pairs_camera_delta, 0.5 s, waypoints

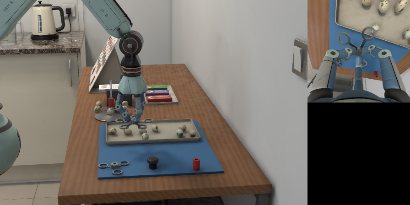R -67 52 1572, 1 95 31, 99 3 -12, 18, tips 0 -16 145, 16 9 146, -15 8 146. Base. Camera 637, -1 -95 -30

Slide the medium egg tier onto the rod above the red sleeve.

position x=-41 y=-96 z=+106 rotation rx=+0.0 ry=-24.1 rz=-6.9 grip=-14 thumb thumb_x=+0 thumb_y=+7 thumb_z=-3 index index_x=-10 index_y=-6 index_z=-5 middle middle_x=+10 middle_y=-5 middle_z=-5 | base forward=+0 left=+0 turn_left=+0.0
